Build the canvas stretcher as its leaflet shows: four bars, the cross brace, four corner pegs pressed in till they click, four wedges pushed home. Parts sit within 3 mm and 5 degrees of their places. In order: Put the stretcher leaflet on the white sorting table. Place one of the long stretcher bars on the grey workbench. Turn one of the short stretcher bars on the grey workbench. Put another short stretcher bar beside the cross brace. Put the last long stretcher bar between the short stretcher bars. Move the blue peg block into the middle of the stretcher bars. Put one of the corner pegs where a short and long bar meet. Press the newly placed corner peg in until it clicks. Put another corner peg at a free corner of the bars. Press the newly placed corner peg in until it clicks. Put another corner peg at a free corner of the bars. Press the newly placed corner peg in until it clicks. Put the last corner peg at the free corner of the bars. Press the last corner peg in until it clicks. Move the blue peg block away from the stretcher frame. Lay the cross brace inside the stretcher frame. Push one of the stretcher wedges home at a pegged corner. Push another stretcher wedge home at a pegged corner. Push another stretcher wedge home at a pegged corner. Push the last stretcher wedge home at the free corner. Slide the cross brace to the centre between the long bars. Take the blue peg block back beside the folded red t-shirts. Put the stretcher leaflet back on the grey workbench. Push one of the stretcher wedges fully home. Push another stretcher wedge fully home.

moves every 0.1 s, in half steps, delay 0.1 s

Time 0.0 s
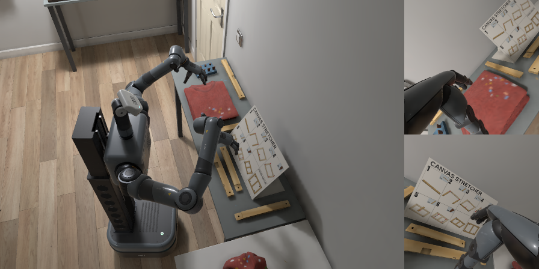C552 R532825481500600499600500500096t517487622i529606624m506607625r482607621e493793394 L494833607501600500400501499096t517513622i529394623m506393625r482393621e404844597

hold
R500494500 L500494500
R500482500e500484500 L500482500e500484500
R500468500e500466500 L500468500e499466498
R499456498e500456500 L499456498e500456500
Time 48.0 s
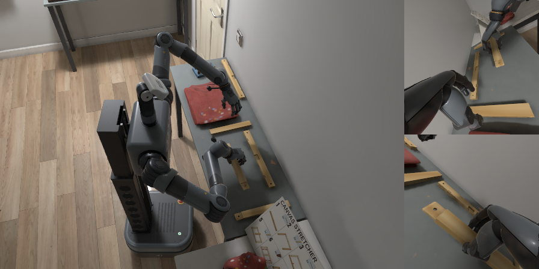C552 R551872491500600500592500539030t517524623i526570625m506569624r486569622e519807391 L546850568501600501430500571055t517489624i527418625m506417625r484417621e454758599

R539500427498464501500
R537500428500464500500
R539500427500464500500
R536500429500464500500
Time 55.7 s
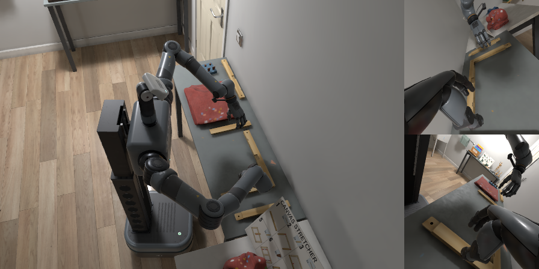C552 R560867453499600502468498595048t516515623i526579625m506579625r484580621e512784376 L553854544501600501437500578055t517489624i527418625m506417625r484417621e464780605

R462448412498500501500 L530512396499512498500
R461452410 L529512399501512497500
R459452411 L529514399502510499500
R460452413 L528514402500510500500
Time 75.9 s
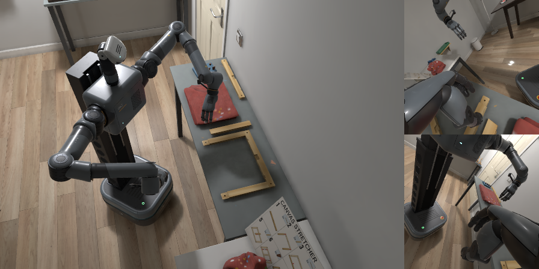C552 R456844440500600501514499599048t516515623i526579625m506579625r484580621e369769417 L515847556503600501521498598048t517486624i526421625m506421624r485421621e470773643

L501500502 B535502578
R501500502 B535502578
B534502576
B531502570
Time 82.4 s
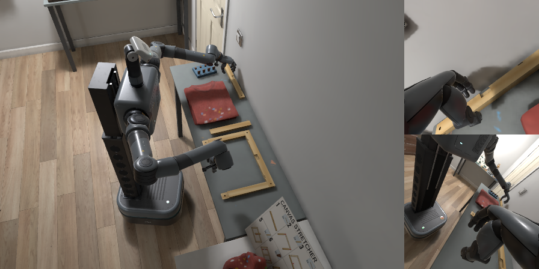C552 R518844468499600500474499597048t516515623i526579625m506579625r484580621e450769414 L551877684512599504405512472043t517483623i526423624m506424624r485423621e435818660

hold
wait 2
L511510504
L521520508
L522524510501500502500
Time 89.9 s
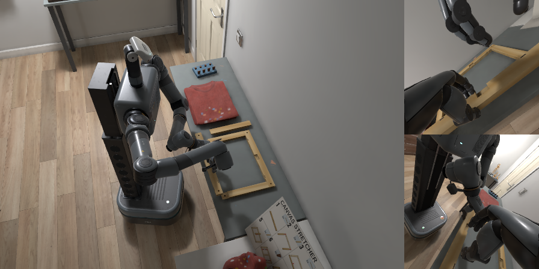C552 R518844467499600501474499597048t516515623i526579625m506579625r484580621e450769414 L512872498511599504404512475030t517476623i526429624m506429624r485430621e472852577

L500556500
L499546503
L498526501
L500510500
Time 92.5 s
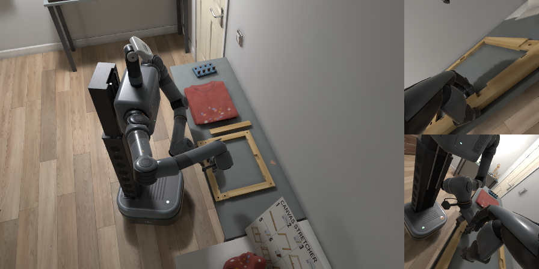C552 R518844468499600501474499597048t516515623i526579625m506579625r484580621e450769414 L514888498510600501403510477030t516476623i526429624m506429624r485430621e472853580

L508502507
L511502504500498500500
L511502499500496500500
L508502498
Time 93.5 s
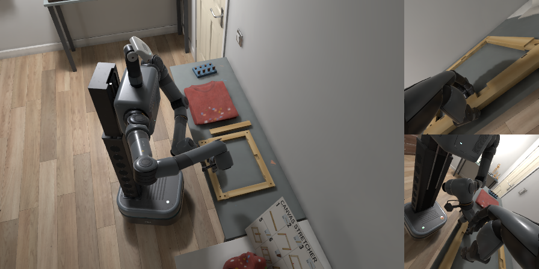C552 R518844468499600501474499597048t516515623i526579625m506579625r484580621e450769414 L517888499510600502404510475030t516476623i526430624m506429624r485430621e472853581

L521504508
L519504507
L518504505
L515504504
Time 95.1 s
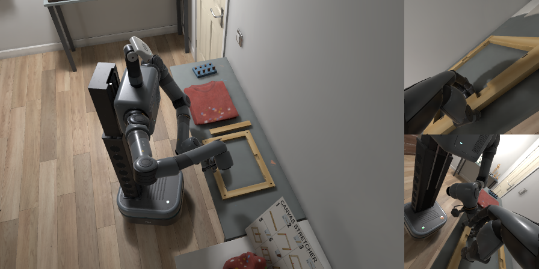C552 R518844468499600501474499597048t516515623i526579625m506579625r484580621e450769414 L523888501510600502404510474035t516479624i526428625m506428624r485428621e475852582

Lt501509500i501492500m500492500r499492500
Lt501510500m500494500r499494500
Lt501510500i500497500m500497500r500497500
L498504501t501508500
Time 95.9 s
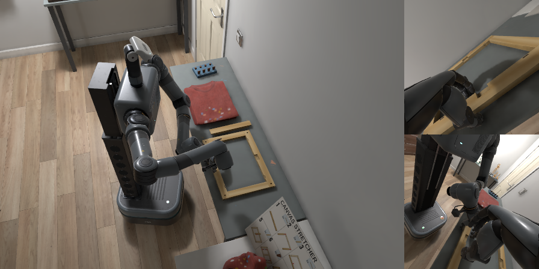C552 R518844468499600501474499597048t516515623i526579625m506579625r484580621e450769414 L523887501509600502404509473051t517488623i526421625m506421625r485421621e475852582

L500426500t500498500
L503420507500504500500t499496500e522486499
L517436536501512502500e525488535
L532458571502520504500t500497500e520494572
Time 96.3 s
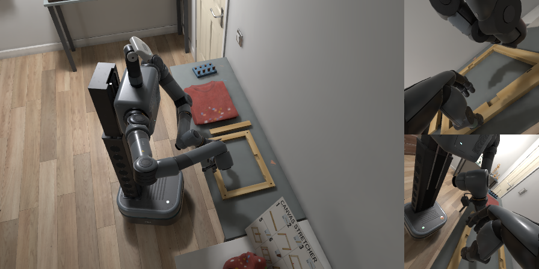C552 R518844467499600501474499597048t516515623i526579625m506579625r484580621e450769414 L523871502510600501403509476050t517488623i526421625m506421625r485421621e477850581

L542480591502526504500e510496599
L546492596502528504500t500499500e501492607
L546496596502528505500e494486606
L543496595502528505500e488478604
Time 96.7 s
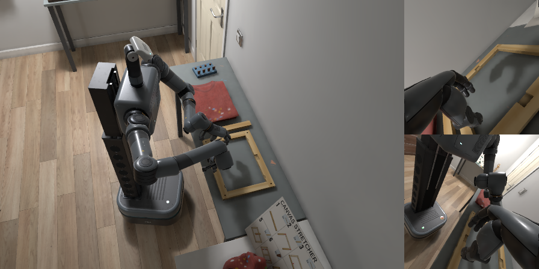C552 R518844468499600501474499597048t516515623i526579625m506579625r484580621e450769414 L533867523506600501400507496048t517486623i526421625m506421625r485421621e480849601

L543496595502528504500e483474602
L543496599500530504500e478468600
L536496602500530504500e471464595
L529496603502528504500e464458589
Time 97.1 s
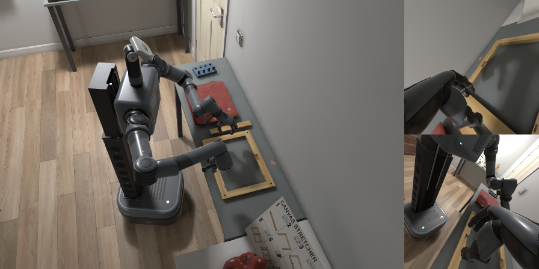C552 R518844468499600501474499597048t516515623i526579625m506579625r484580621e450770414 L542866544503600501402503518048t517486623i526421625m506421625r485421621e476843624

L521498605502526504500e458452585
L515498605501526502500
L507498607501526502500
L500498606501524502500
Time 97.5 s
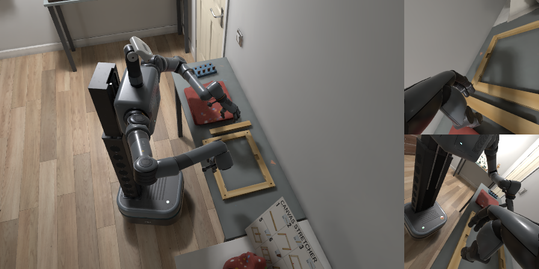C552 R518844468499600501474499597048t516515623i526579625m506579625r484580621e450769414 L547866568501600502408501539048t517486623i526421625m506421625r485421621e467832643

L498500606500524500500
L496500607500524500500
L495498605501524502500
L496498607501524502500
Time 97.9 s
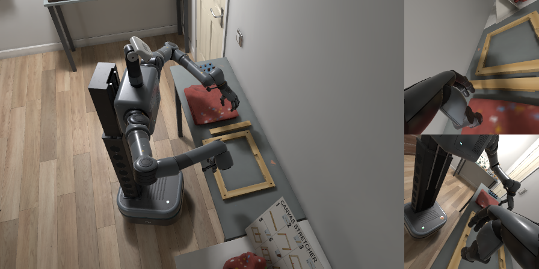C552 R518844468499600501474499597048t516515623i526579625m506579625r484580621e450769414 L546865591501600502417500555048t517486623i526421625m506421625r485421621e455817657

L494500608500524500500
L492500607501524502500
L487500607501522502500
L479500604498520501500
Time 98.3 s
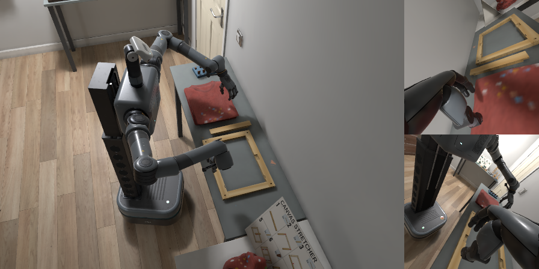C552 R518844468499600501474499597048t516515623i526579625m506579625r484580621e450769414 L545865615502600502428500570048t517486623i526421625m506421625r485421621e447801663

L471500601499518503500
L464502600501516502500
L459504598501516502500
L454506596501514502500
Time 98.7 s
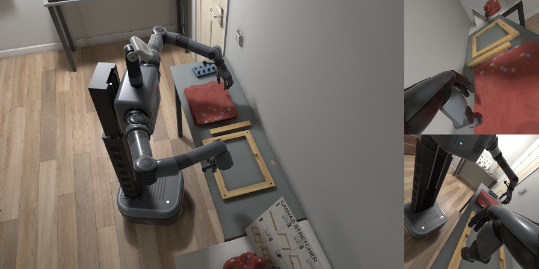C552 R518844468499600501474499597048t516515623i526579625m506579625r484580621e450769414 L538865638502600502438500579048t517486623i526421625m506421625r485421621e439796664

L451506595501512502500
L447506597501512502500
L447506597501512502500
L449508596500512504500e490512498
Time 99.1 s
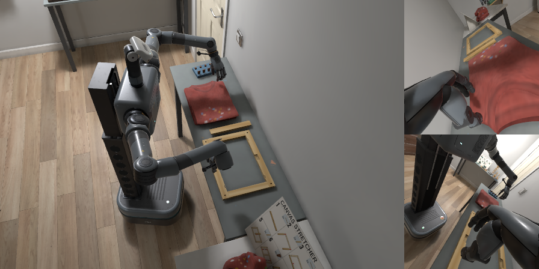C552 R518844468499600501474499597048t516515623i526579625m506579625r484580621e450769414 L527865659503600501446500584048t517486623i526421625m506421625r485421621e432799664

L449508596500512504500e495506498
L451506595501510502500e502506499
R500500500 L448508594501510502500e512506501
L449510591502512504500
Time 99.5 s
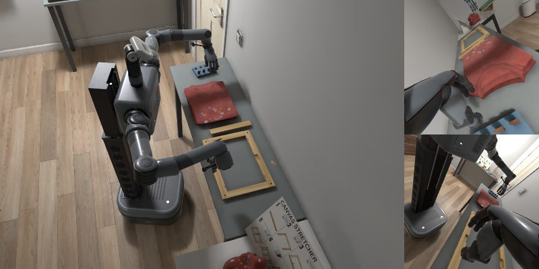C552 R518844468499600501474499597048t516515623i526579625m506579625r484580621e450769414 L517866681503600501453500588048t517486623i526421625m506421625r485421621e430801664

L457520579502510504500
L467532563501508502500
L482544532
L493544510
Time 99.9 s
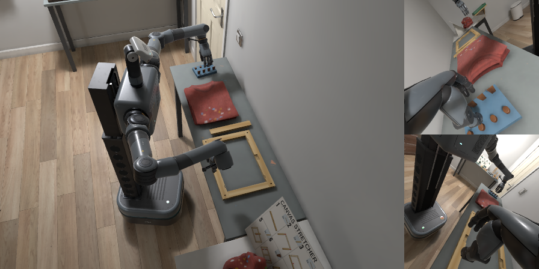C552 R518844468499600500474499597048t516515623i526579625m506579625r484580621e450770414 L508871696503600501459500591048t517486623i526421625m506421625r485421621e435804664

L498528501
L499512498
L499506498501500502500
hold
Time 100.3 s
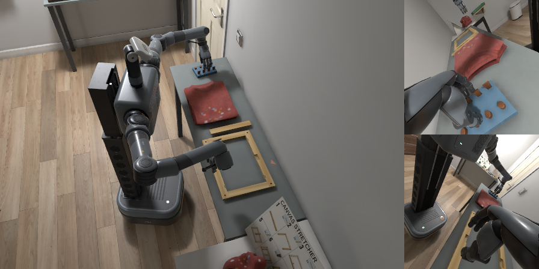C552 R517844467499600501474499597048t516515623i526579625m506579625r484580621e450770414 L508876696502600501459500591048t517486623i526421625m506421625r485421621e437808663

hold
Li500499500
L498506501t500509501i501489499m500495500r500498500
Lt500526499i502476496m500481498r499487499
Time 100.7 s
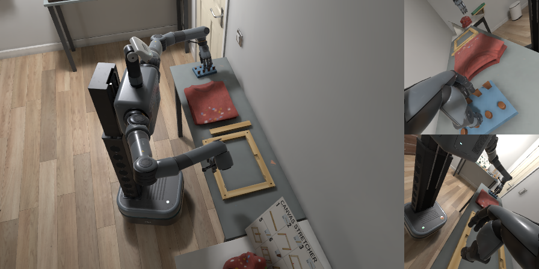C552 R518844468499600501474499597048t516515623i526579625m506579625r484580621e450770414 L508876696502600501459500591049t517486624i527421625m506421625r485421621e438808663

Lt500541490i504460488m500463492r497471495
Lt500538483i504464485m500457485r496461488
Lt500525485i503475486m500472488r497465485
Lt500512491i501488492m500484491r498479489
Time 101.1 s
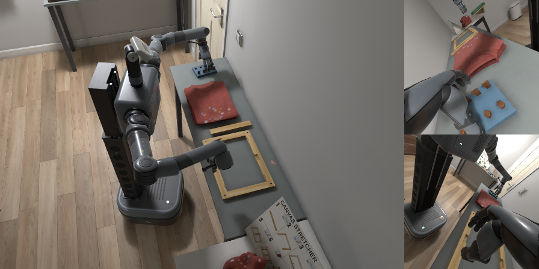C552 R518844468499600500474499597048t516515623i526579625m506579625r484580621e450770414 L508877697502600501459499591096t516530612i531378612m506379614r481385614e438808663

Lt500504496m500493496r499489493
hold
Lm500499499
L500504500t501497502i500504503m500505504r500504504
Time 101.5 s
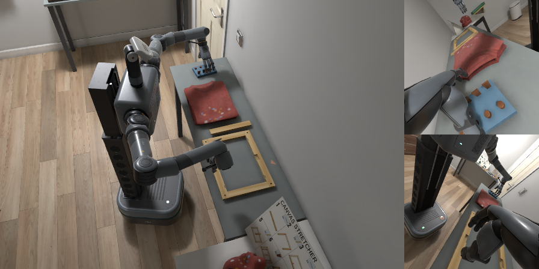C552 R518844468499600501474499597048t516515623i526579625m506579625r484580621e450770414 L508876697501600501459499591096t516537606i532370607m506369608r480370604e437808663

L502520499t500493507i499509508m500511509r501510509
L504534498t500488510i499512510m500513510r501512510
L504536498498500501500t500489507i499512509m500512508r501512509
L502532499t500490505i499507505m500506504r501506504
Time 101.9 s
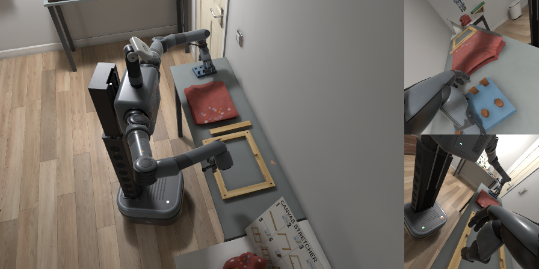C552 R518844468499600501474499597048t516515623i526579625m506579625r484580621e450770414 L508881696501600501459499591096t517527615i531380615m506381618r481380613e439810662

L501530497t500496503i500502501m500501500r500504502
L502522499t500495503i500506502m500503500r500502501
L500512500t500507497i500502501m500501501
Lt500501498
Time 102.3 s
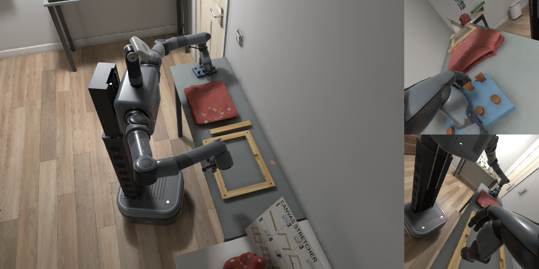C552 R518844468499600500474499597048t516515623i526579625m506579625r484580621e450770414 L509887696501600500459500591096t517520619i530388619m506386620r481386617e442814661

Lt500499500
Lt500496501
hold
Lt500497502i500501501m500502501r500502501
Lt500492504i499506504m500508504r501507504
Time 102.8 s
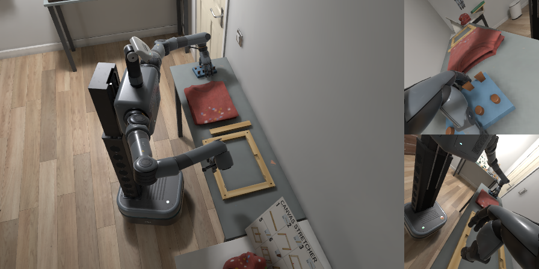C552 R518844468499600501474499597048t516515623i526579625m506579625r484580621e450770414 L509887696501600501459500591096t517520618i530387619m506386621r481386617e442814661

Lt500487505i499511505m500513503r501512504
Lt500486503i499514504m500512502r501512502
Lt500501500i499511502r501511500
Lt500501500i500498499m500502501r500501500
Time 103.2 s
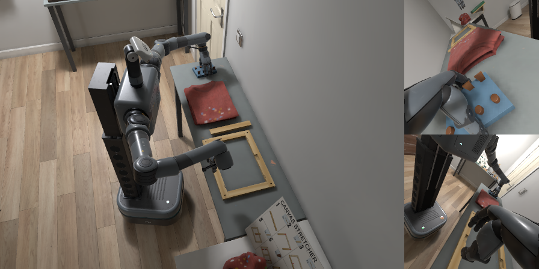C552 R518844468499600500474499597048t516515623i526579625m506579625r484580621e450770414 L509888696501600501459500591096t517512622i529397624m506398624r482398621e442814661

Lt500480504i500503501m500505501r500503501
Lt501460505i500512503m500508501r500502501
Lt501453502i499522504m500512500r500506501
Li499523504m500514500
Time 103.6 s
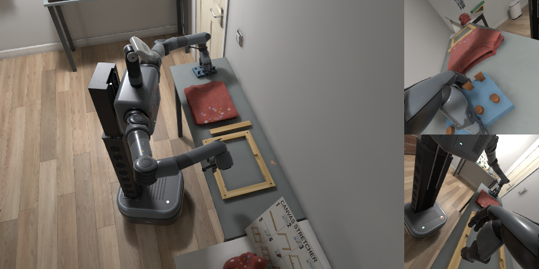C552 R518844468499600500474499597048t516515623i526579625m506579625r484580621e450770414 L508887696501600501459500591096t517510623i529397624m506398625r482398621e442814661

Lt502451501i498529504m500521499
Li498529504
Lt502450501i498528504
Lm500519499
L500482500
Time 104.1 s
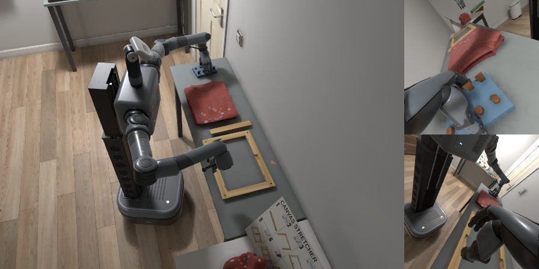C552 R518844468499600501474499597048t516515623i526579625m506579625r484580621e450770414 L508887696501600501459499591096t516511622i529398625m506399625r483399621e442814661

L500456500e482470508
L500432500
L500416496
L512426468
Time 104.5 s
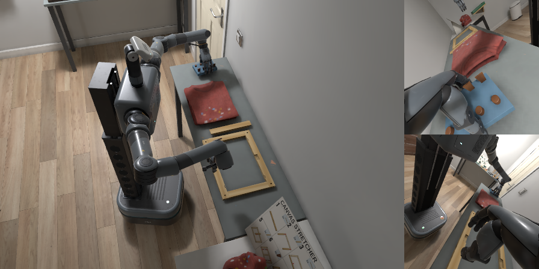C552 R518844468499600500474499597048t516515623i526579625m506579625r484580621e450769414 L509879696501600501459500591096t516511622i529398625m506399625r483399621e439809662

L528454437
L536478415500502500500e477480504
L543488406t504449501i498527503r500507501e488484503
L544496403498502501500e500498500
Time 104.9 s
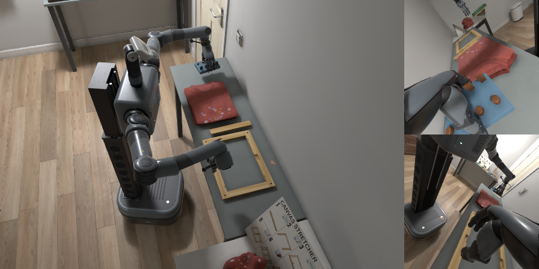C552 R518844468499600500474499597048t516515623i526579625m506579625r484580621e450769414 L514868685501600501460499592096t516511622i529398625m506399624r483399621e433802664

L544496403498504501500e506500499
L544496403e513498500
L544496403499502498500e515500500
L544496403499502498500e523506498
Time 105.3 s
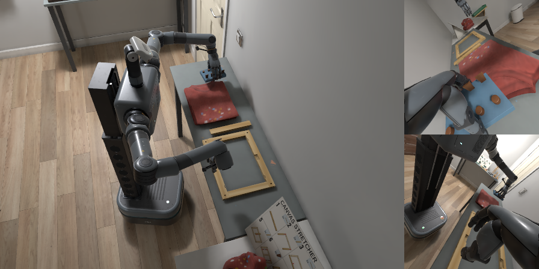C552 R518844468499600500474499597048t516515623i526579625m506579625r484580621e450770414 L524867663500600501462499592096t516511622i529398625m506399624r483399621e435801664

L544496403499504498500e530508497
L544496403e536508497
L546496402499502498500t505449501r500507501
L542496404499502498500
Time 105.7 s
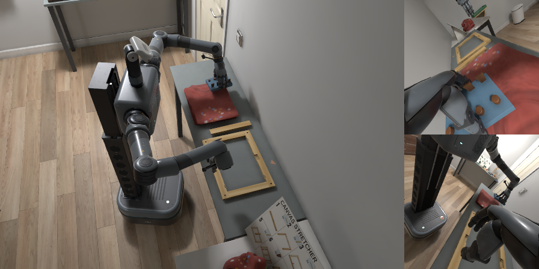C552 R518844468499600500474499597048t516515623i526579625m506579625r484580621e450770414 L534867641501600501464499593096t516511622i529398625m506399624r483399621e441803664

L538496401499502498500
L534496401499502498500
L530498398499502498500
L524498394499502498500
